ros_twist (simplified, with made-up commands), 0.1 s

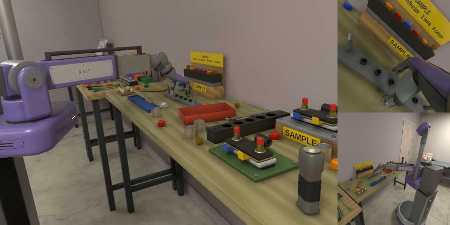R 562 566 29, 0 0 -100, 89 45 0, 67, tips 15 7 122, 24 89 123, 6 89 123, -9 31 78, -18 32 71. Base. Camera 540 -893 387, -3 96 -29, 100 1 -8

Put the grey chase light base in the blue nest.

twist: {linear: {x: 0.001, y: -0.001, z: -0.026}, angular: {x: 0.00, y: 0.00, z: 0.00}}
gripper: {position: 0.057}
thumb: {thumb_x: 0.000, thumb_y: 0.032, thumb_z: 0.000}
index: {index_x: 0.000, index_y: -0.035, index_z: -0.003}
middle: {middle_x: 0.000, middle_y: -0.031, middle_z: 0.000}
ring: {ring_x: 0.000, ring_y: 0.000, ring_z: 0.000}
little: {little_x: 0.000, little_y: 0.000, little_z: 0.000}
cmd_vel: {linear: {x: 0.000, y: 0.000}, angular: {z: 0.00}}
